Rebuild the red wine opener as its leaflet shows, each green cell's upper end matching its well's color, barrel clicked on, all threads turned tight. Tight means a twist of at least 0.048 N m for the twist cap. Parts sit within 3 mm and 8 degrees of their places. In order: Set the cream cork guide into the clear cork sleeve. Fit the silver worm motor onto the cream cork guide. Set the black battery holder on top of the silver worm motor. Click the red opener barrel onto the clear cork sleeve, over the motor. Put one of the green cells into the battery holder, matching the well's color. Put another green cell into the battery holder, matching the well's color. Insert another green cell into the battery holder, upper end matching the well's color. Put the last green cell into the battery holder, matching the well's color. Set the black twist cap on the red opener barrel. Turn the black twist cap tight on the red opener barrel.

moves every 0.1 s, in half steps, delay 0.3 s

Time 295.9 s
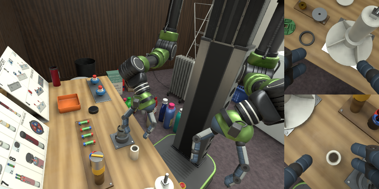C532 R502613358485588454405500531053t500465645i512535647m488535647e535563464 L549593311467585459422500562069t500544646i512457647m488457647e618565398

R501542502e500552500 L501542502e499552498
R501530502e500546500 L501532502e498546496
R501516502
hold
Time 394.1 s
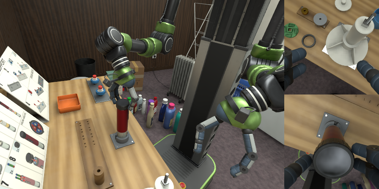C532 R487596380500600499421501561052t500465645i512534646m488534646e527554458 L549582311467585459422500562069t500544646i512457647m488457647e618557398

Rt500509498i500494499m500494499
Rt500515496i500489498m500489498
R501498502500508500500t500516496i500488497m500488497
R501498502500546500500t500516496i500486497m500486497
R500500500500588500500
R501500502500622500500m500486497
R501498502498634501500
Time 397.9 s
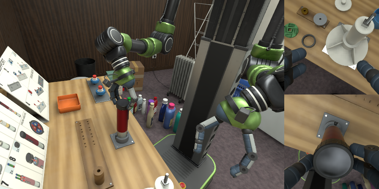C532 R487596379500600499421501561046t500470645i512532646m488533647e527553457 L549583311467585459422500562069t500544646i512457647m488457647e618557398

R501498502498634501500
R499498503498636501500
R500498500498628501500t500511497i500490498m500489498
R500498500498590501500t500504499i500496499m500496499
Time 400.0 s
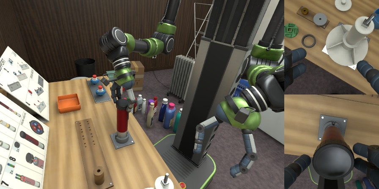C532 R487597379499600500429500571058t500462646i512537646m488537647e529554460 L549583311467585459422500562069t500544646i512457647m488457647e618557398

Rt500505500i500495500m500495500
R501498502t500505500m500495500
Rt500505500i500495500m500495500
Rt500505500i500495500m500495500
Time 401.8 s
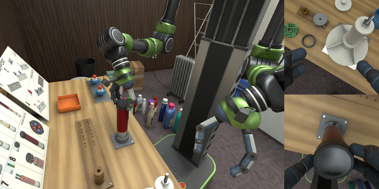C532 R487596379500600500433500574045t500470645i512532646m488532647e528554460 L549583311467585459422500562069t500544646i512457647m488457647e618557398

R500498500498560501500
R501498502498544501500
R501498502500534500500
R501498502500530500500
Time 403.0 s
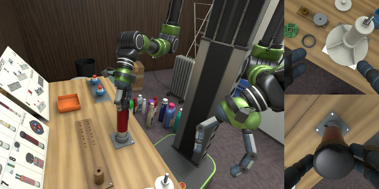C532 R487597379500600500526500596045t500470645i512532646m488532647e537556469 L549582311467585459422500562069t500544646i512457647m488457647e618557398

hold
hold
hold
Rt500514497i500487497m500487497
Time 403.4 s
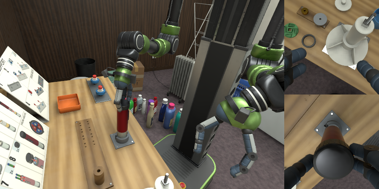C532 R487597379500600500526500597045t500470645i512532646m488532647e537556468 L549583311467585459422500562069t500544646i512457647m488457647e618557398

Rt500506499i500494499m500494499
Rt500499500i500501500m500501500
Rt500499500i500502500m500502500
Rt500498500i500503500m500503500
Rt500497500i500504500m500504500
Rt500490500i500509500m500508500
Ri500506500m500506500
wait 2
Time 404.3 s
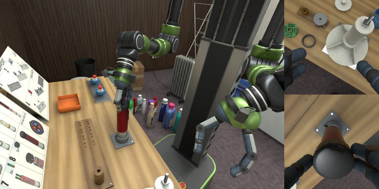C532 R487597379500600500526500596051t500467645i512535646m488535647e537556468 L549583311467585459422500562069t500544646i512457647m488457647e618557398

hold
R501492502
R501482502
R501460502499496503500
R500438504498492505500
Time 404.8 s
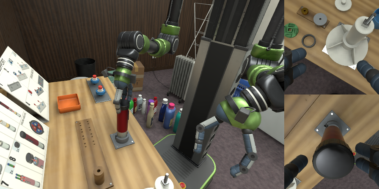C532 R487597379500600500526500596066t500458645i512541646m488541647e537556468 L549583311467585459422500562069t500544646i512457647m488457647e618557398

R498422514499484512500
R494414528498474519500
R487418545497464526500
R479426560498458530500
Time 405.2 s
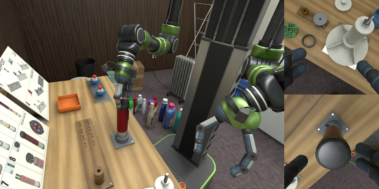C532 R487589379498600499524501597066t500458645i512541646m488541647e536556468 L549583311467585459422500562069t500544646i512457647m488457647e618557398

R473438574498456532500
R470450582497456533500
R467462589497456533500
R464472592497456533500
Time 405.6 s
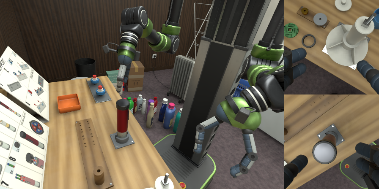C532 R484576387483598496502505600066t500458645i512541646m488541647e538557471 L549583311467585459422500563069t500544646i512457647m488457647e618557398

R466486591498456532500
R466500587498458532500
R473512570498464528500
R482518549499474521500
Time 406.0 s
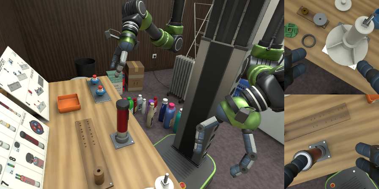C532 R477569402467593487475505597066t500458645i512541646m488541647e545557480 L549582311467585459422500563069t500544646i512457647m488457647e618557398

R491516527499484512500
hold
hold
hold
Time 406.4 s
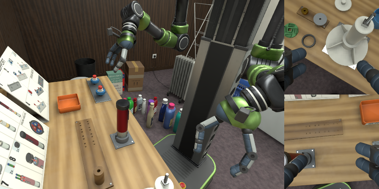C532 R472571413456587478456501590066t500458645i512541646m488541647e554556486 L549582311467585459422500562069t500544646i512457647m488457647e618557398

hold
hold
hold
hold
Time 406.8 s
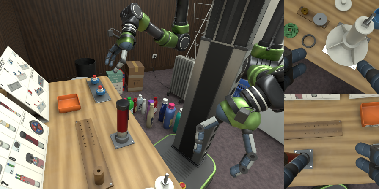C532 R472572413456587477454500589066t500458645i512541646m488541647e555556486 L549583311467585459422500562069t500544646i512457647m488457647e618557398

hold
hold
hold
hold
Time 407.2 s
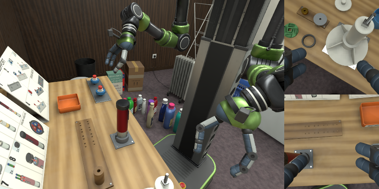C532 R472572413456587477454500589066t500458645i512541646m488541647e555556486 L549582311467585459422500562069t500544646i512457647m488457647e618557398

hold
hold
hold
hold
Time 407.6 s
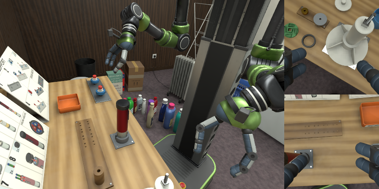C532 R472572413456587477454500589066t500458645i512541646m488541647e555556486 L549582311467585459422500562069t500544646i512457647m488457647e618557398

done
